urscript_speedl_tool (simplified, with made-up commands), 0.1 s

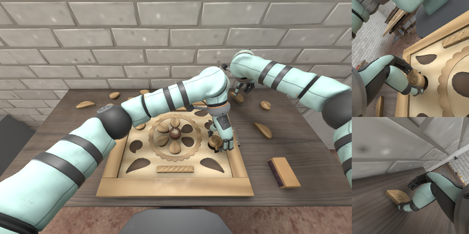R 316 413 473, 0 100 0, 91 0 41, 49, tips 13 9 105, 17 70 105, 4 70 105. L 140 397 199, 0 100 0, -50 0 87, 43, tips 13 -6 105, 18 -63 105, 3 -61 105. Base. Head 0 40. Camera 452, 0 79 62, 100 0 0

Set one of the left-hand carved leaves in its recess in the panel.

right: speedl(in_tool([-0.004, -0.010, 0.053, 0.00, 0.00, 0.00]), a=5)
right: rq_move(133)
right: set_thumb([0.000, 0.020, 0.000])
right: set_index([0.000, -0.020, 0.000])
right: set_middle([0.000, -0.015, 0.000])
left: speedl(in_tool([0.001, -0.003, 0.038, 0.00, 0.01, 0.03]), a=5)
left: rq_move(164)
left: set_thumb([0.000, 0.000, 0.000])
left: set_index([0.000, 0.000, 0.000])
left: set_middle([0.000, 0.000, 0.000])
set_base([0.000, 0.000, 0.00])
set_head([0.00, 0.00])
